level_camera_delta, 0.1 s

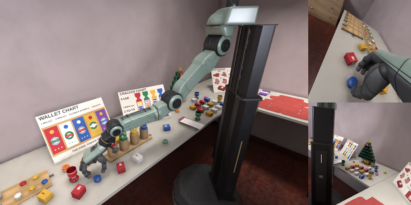R -313 665 602, 0 100 0, -95 0 -31, 50, tips 20 22 149, 31 91 150, 8 91 150, -13 48 79. Base. Camera 727, -1 42 91, 100 2 0

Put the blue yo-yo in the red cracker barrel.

R500507500500500500501t500500500m500501500r500500500 B500500500
